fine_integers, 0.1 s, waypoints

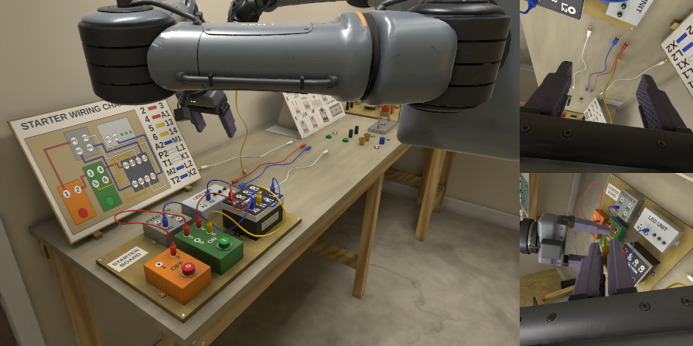R 572 -107 1171, 0 76 -64, 43 -58 -69, 10. L 501 8 1071, -1 -50 -87, 100 0 -1, 75. Base. Camera 33 709 1353, 40 -81 -43, -89 -45 0
57196,-10708,117093,-22268,-5039,-2390,1047,50108,758,107114,19266,19291,-5246,7549,0,0,0

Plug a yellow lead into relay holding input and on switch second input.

57212,-10655,122199,-22100,-5492,-2614,40,52973,-3901,104662,19233,19296,-5197,7549,-1,5,2
